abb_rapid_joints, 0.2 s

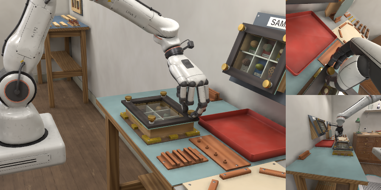R joints 2 18 104 -62 68 80, 623 -142 93, -2 0 -100, 23 -97 0, 32, tips 21 40 177, 34 93 178, 9 93 178, -14 56 93, -31 56 83. Torso joints 469. Base. Camera 14 -1145 555, 37 87 -33, 92 -39 1
MoveAbsJ [1.9,17.6,103.6,-62.1,67.6,80.0], vmax, fine, tool0;
g_MoveTo 32.0;
Set_thumb [20.7,39.7,176.9];
Set_index [33.7,92.9,178.1];
Set_middle [8.6,93.1,177.6];
Set_ring [-13.8,56.5,92.8];
Set_little [-30.6,55.5,83.3];
Set_torso [468.6];
Set_base [0.0,0.0,0.0];

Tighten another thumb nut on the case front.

MoveAbsJ [5.1,11.4,111.9,-58.0,48.1,69.4], vmax, fine, tool0;
g_MoveTo 31.6;
Set_thumb [20.9,39.8,176.9];
Set_index [33.6,92.9,178.1];
Set_middle [8.6,92.7,176.8];
Set_ring [-13.8,57.2,94.1];
Set_little [-30.3,55.6,83.9];
Set_base [0.0,0.1,0.0];
